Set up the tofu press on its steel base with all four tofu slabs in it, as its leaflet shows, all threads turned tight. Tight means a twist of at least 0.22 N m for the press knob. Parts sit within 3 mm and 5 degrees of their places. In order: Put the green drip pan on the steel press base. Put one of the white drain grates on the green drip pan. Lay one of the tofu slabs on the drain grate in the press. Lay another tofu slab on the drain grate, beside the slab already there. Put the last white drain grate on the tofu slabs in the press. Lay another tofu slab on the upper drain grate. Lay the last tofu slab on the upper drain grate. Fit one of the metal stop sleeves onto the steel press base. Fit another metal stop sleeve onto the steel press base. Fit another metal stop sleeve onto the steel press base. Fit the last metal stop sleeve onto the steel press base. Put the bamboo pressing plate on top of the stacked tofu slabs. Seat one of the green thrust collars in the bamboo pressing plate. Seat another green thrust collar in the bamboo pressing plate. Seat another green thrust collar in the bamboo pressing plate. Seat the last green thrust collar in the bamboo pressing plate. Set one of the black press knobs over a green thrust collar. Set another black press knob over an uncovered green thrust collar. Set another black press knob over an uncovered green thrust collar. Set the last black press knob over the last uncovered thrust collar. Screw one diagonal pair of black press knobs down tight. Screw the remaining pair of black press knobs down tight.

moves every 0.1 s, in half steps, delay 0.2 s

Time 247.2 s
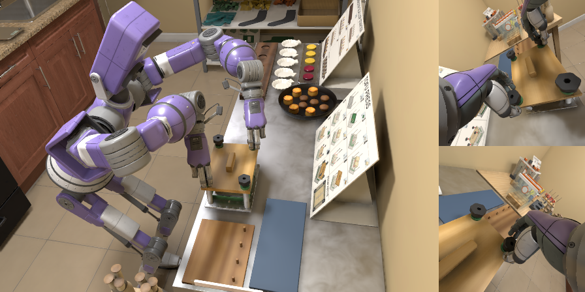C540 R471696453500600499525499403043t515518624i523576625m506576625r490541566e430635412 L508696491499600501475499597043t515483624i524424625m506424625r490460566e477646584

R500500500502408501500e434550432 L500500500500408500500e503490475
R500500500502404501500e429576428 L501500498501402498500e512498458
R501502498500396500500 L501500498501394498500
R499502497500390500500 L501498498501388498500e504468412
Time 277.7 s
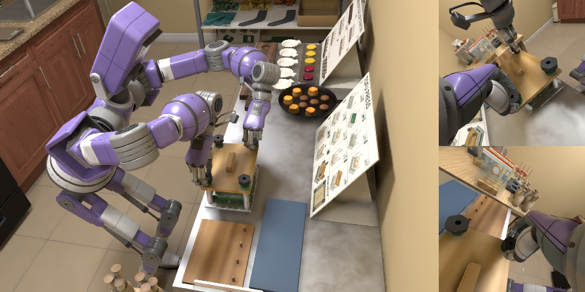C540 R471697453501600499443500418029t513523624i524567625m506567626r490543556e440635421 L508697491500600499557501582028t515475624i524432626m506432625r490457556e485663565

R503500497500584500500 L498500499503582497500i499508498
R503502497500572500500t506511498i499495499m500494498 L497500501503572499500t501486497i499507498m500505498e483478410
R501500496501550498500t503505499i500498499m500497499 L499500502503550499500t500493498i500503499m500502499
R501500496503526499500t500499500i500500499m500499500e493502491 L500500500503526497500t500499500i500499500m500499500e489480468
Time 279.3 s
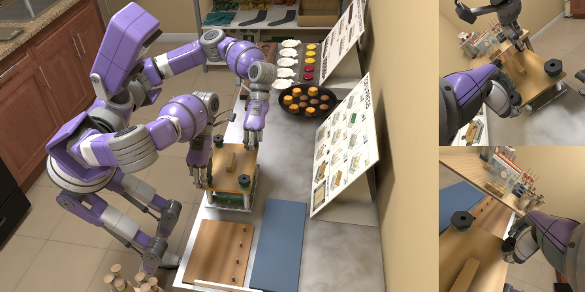C540 R471697453500600500490500401043t515517624i524576626m506576625r490541565e435635416 L508697491500600501511499599043t515482624i524424625m506425625r490460565e479646580

R498500499500418500500 L500500500498414499500e458408488
R500500500500434500500 L499500502498418499500e464424475
R501500498500454500500 L497498501498422499500e482458474
R500500500500466500500 L500500500498422499500e500488472
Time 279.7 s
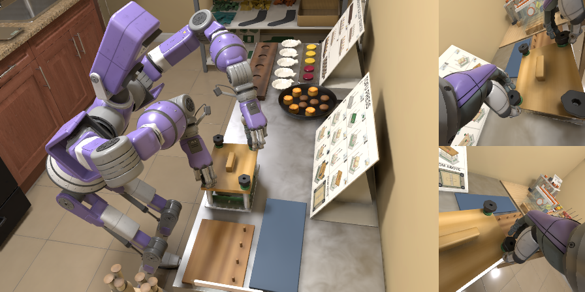C540 R471697453500600500551500414043t515517624i524576626m506576625r490540566e426638407 L508697491500600501448499585043t515482624i524424625m506425625r490459566e471630579

R500500500500480500500 L503500499500410500500e517512462
R500500500500492500500 L501500498500394500500e532534444
L501498498501388498500e533536425
L501500498500392500500
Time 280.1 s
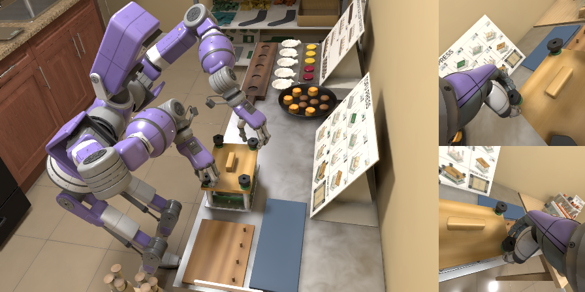C540 R471697453501600499568499427043t515517624i524576626m506576625r490540566e422639404 L508697491500600500408500539043t515482624i524424625m506425625r490459566e474631572

L498502499502426501500
hold
L499500502502494501500
hold
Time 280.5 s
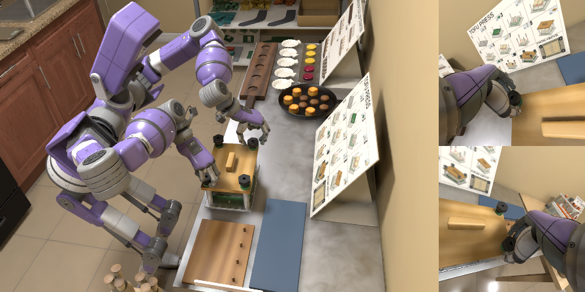C540 R471697453500600499568499427043t515517624i524576626m506576625r490540566e423639404 L508697491500600499402500478043t515482624i524424625m506425625r490459566e476633559

L500500500500500500500
hold
R500500500500494500500t500505500i500494500m500495500 Lt500495500i500505500m500504500
R500500500500480500500 L500502500500502500500
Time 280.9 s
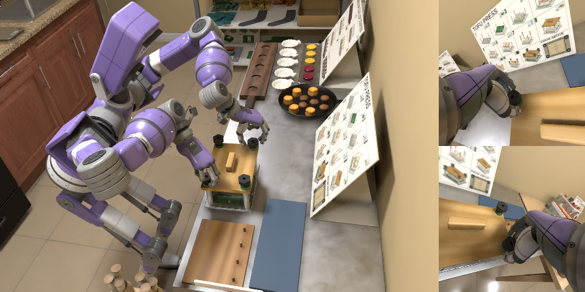C540 R471697453500600499568499427043t515517624i524576626m506576625r490540566e423639404 L508697491500600500403500477043t515482624i524424625m506425625r490459566e476633559

R500500500500476500500t500505500i500494500m500495500 L500500500500504500500i500505500m500504500
Rt500504500i500495500m500495500 L498500499t500497500i500505500m500504500
Rt500501500i500498500m500499500 Lt500497500i500505500m500504500
Rt500505499i499497499m500499499r500500499e503512497 Lt500496500i499500500m500501500
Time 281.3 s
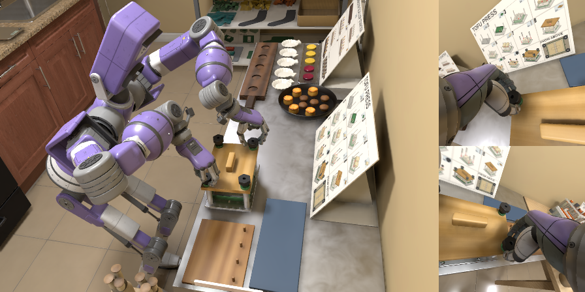C540 R471697453500600499576499435033t515521624i524569626m506571625r490540566e420641402 L508697491500600500402500479033t515478624i524429625m506429625r490459566e476633560

R501500498500502500500t501513497i499494498m500496498r500500497 Lt500499500i499502500m500501500
R499500497500506500500t501519495i499491497m500493497 Lt501492499i499505499m500504499r500500499
R500500500500510500500m500494498r500500497 L500500500500506500500t501485496i499510497m500508497r500500497
R501500498500518500500t501519495i499490497m500493498r500500497 L500502500500514500500t501483495i499511497m499509497
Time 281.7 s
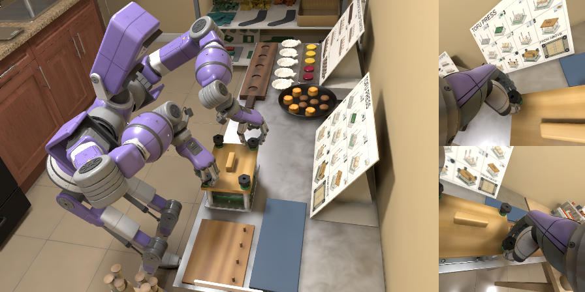C540 R471697453500600500576499435030t515523624i524567625m506568624r490541564e421642401 L508697491500600500402500479031t515477624i524430626m506430625r490459566e476633560

R501498498500518500500i498490498 L500500500500534500500t501482495i499511497m499510497r500500497
Ri498491498r500500497 L500500500500566500500r500500497e502512561
L500500500500590500500m500508498
Rm499493498r500501497 L498500499500598500500t500488497i499508498m500505498r500500497
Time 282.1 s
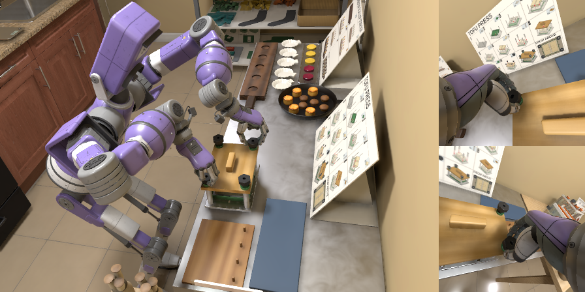C540 R471697453500600500569500427028t514524624i524567625m507568624r490541561e423641403 L508697491500600500400500497028t515475624i524431625m506432625r490459562e477635567

R501500498500508500500 L498500499500600500500t500486497i499509498m500506498e499538575
R499500497500522500500 L498500499499600502500t500484496i499510498m500508498r500499497
R499498497500544500500t503519496r500501498e530482529 L498500499499600502500t501482495i499511497m500509497
R501500498500570500500 L500500500497596501500r500499498
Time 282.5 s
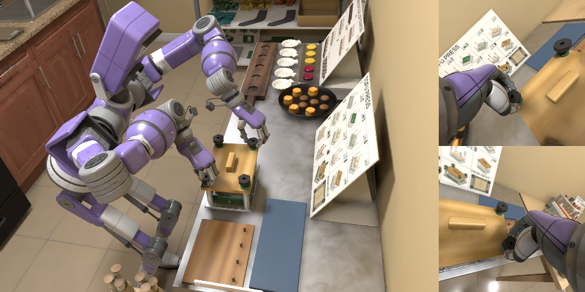C540 R471697453500600500566500425028t514523624i524566625m506567624r490541557e424641404 L508697491500600501421500562028t515475624i524431625m506431625r490459559e477642582

R501500498500588500500e552476554 L498500499498578499500r500499499
R500500500500596500500t504517496i499493498m500495498r500501500 L499500497498544499500t499483495
R498500499500600500500t505516496e540480552 L497500497500518500500
R498500499499600502500t506515497m500495499e529476548
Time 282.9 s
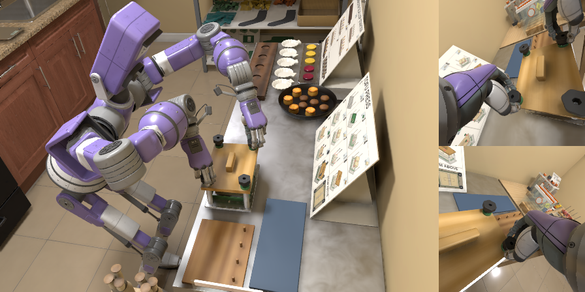C540 R471697453500600500521500402028t513523624i524566625m506567624r490542556e434637414 L508697491500600500470501595027t518475624i524431625m505433625r490458556e479651585

R501500498500594500500i499494499e518474541 L498500499500510500500t496482495m501506498r500499499
R501500498500586500500 L498500499502534501500
R501498498500574500500t507514497 L498500499502558501500
R498500499500568500500t508512497m500495498 L496500499500568500500e517532466
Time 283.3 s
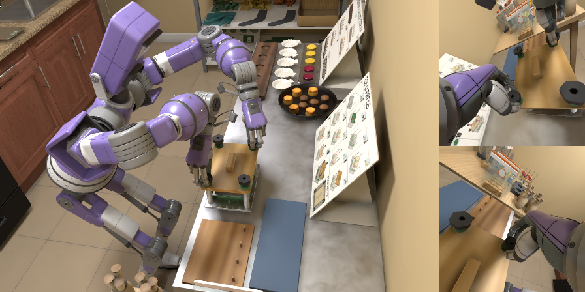C540 R471697453501600500453500412028t512524624i525566625m506568625r490543556e438633421 L509697491500600499478501598027t518475624i524432625m505433625r490457556e480653584

R498500499500568500500t508511498i498495499e505502504 L496500499500570500500t495483495i498510498
R498500499500568500500t509510498i498496499m500495498 L496500499501570498500
R500500500500558500500 L496500499500560500500t492483495i499510498m501507498
R500500500500534500500t510511498 L496500500500536500500
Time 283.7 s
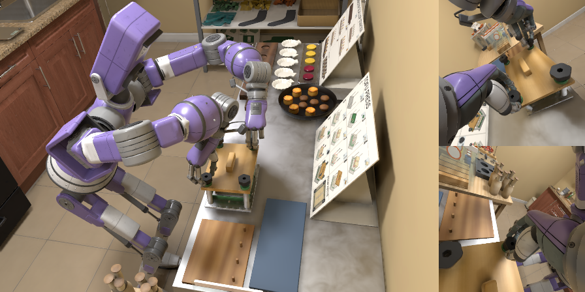C540 R471697453500600499417500444028t511524624i525566626m506569625r490543556e439633422 L509697491500600500524500597027t519475624i524432625m505433625r490457555e483659576

Rt502506499i499498499m500496499 L496500500t495490498i500506499m501503499
R496500505501504498500t495500500i501500500m500499500 L497500501503506499500t499498500i499500500m500499500
R496500505503504499500t494498500i500501500m499500500 L497500501502508501500t499500500i499499500m500498500
R499500504502504501500t495498500i500502500m500501500 Lt499501500i500498500m500498500
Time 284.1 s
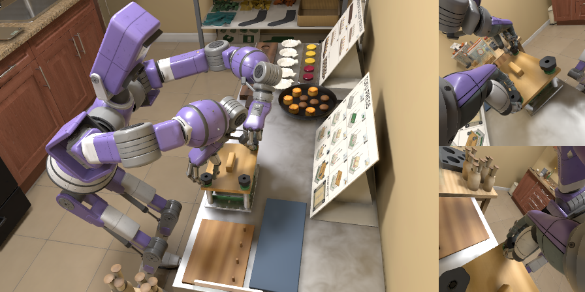C540 R471697453500600499407500463028t517525624i524566625m507570625r490543556e439634421 L509697491500600499544501590027t521476624i524432625m505434625r490457555e484660572

R499500502500486500500t497498500i500503500m500502500 L499502502500504500500t499501500i500497500m500498500
R500500500500442500500t499498500i500503500m500503500 Lt499502500i500497500m500498500
R500500500500404500500t500494500i500508500m500506500r500499503e499488508 L500500500501498498500t498505500i500494500m500494500r500501503
R500500500500388500500t502495500i499507500m500504500r500499505 L500500500501488498500t496504500m501494500r500503506
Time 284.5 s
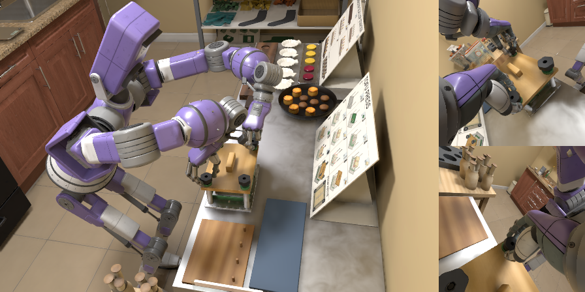C540 R471697453500600499409500458034t512521624i525569626m506571625r490543556e439634421 L508697491500600499547501588032t521477624i523429626m505430625r490457555e484661572

R499498502500404500500t502498500r500499505 L500500500500482500500t496503500r500502507
R500498500498444499500t502501500r500499505 L500500500t497501500r500502506
Rr500499505 L500498500500496500500r500500504
Rr500499504 Lr500500503
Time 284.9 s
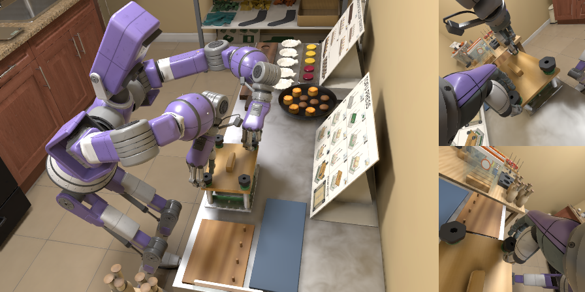C540 R471697453500600500459500409044t514517624i524576626m506576625r490542561e438633421 L508697491500600499540501592042t517482624i523424626m506424625r490459562e484660574

Rt501500500 Lt499500500
hold
hold
R500500500502516501500t500505500i500495500m500495500
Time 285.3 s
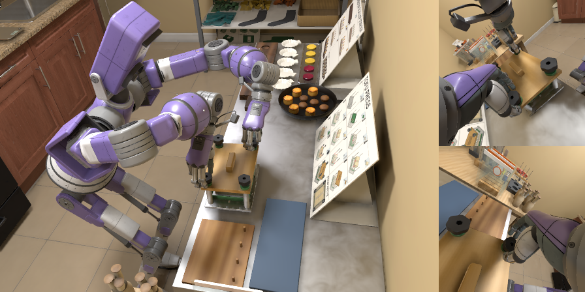C540 R471697453501600499461499408043t515518624i524576626m506576625r490541566e438633421 L508697491500600499539500592043t515482624i523424626m506424625r490460566e484660574

R500500500502528501500i500494500
R500502500500522500500t500505500i500494500m500495500
Rt500499500i500494500m500495500
R500500500500502500500t501503500i500499500m500499500
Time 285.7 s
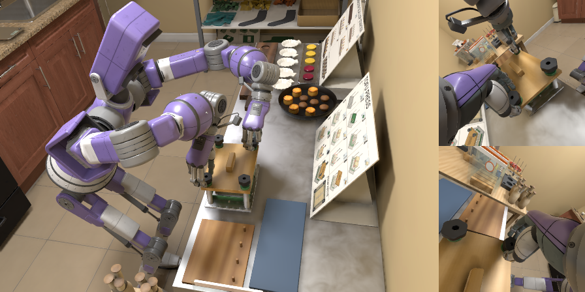C540 R471697453500600500449500414034t514521625i524570626m506571625r490541566e438633421 L508697491500600499539500592043t515482624i523424626m506424625r490460566e484660574

R500500500500502500500t501509498i499497499m500498499r500500499
R500500500500504500500t502516496i499495498m500495497r500500497
R500500500500508500500t502519495i499493498m500493497e499494504
R499500497500514500500t501517496r500500497
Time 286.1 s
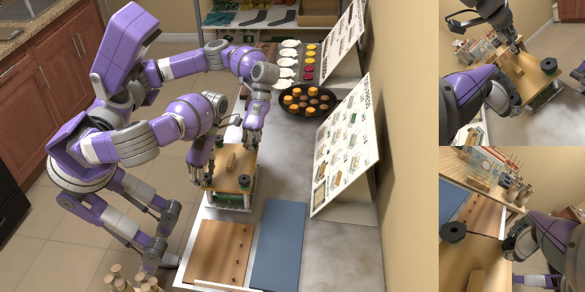C540 R471697453500600500448500415030t515523624i524568625m506569625r490541565e439633421 L508697491500600499539500592043t515482624i523424626m506424625r490460566e484660574

R499498497500518500500t501518496i499492498m500492498r500500497 L500500500
R498498499500514500500t502518496
R498500499500510500500t503518496r500500497
R498500499500522500500
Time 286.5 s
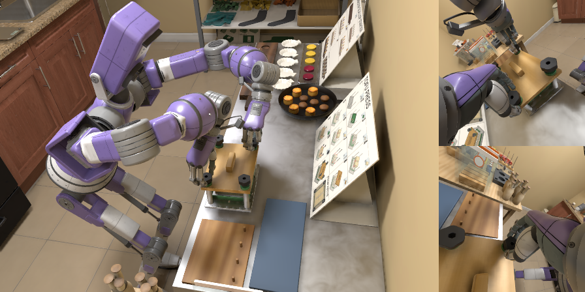C540 R471697453501600500439500421028t513524624i524567625m507568625r490541561e439633422 L508697491500600499539500592043t515482624i523424626m506424625r490460566e484660574

R498500499499538502500t505518495m499491497r500501497
R498500499499546502500
R497498501500548500500t508517496i499495499r500501498
R497498501501550498500e497500497
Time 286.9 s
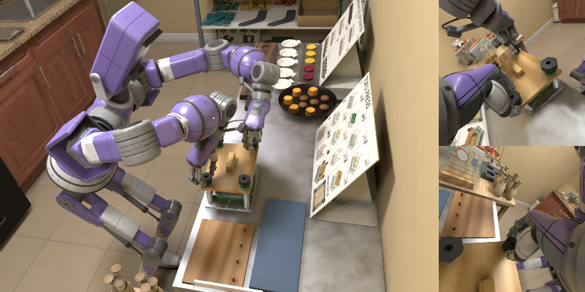C540 R471697453500600499423499436028t510524624i524565625m507569625r490542557e440634422 L508697491500600500539500592043t515482624i523424626m506424625r490460566e484660574

R500500500500548500500t511516496m499492497r500501499
R500500500500532500500t512516497
Rt510512498i498495499m499495498
R501500498501506498500t503504500i500498500m500498500
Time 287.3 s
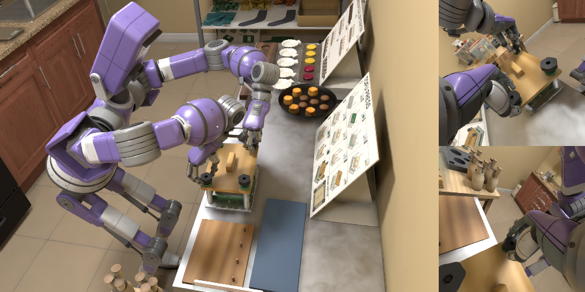C540 R471697454500600499408500461027t508525623i525567625m506568625r490543556e439634422 L508697491500600499539500592043t515482624i523424626m506424625r490460566e484660574

Rt500499500i501500500m501501500r500499500
R501500496500506500500t500498500i500501500m501501500
R501500498500498500500t501498500i500502500m500502500
R501500498500458500500t501498500i500502500m500502500
